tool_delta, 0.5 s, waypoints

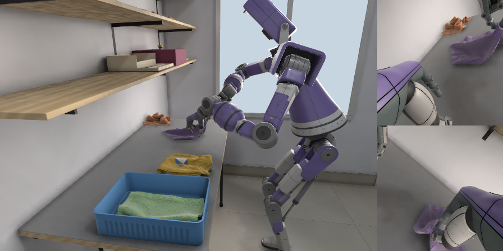R 89 442 1422, -21 98 0, -98 -21 2, 0, tips 17 39 123, 16 57 125, 7 45 62, -10 43 56. L 18 446 1199, -7 99 7, 71 11 -70, 24, tips 15 -19 124, 15 -74 125, 6 -43 75, -10 -40 67. Base. Camera 569, -1 32 95, 100 3 0

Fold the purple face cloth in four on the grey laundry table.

R499500501500500500500t501514495i503483493m500499500r500500500 L500499500500500500499t500500500i500500500m500500500r500500500 B501499500
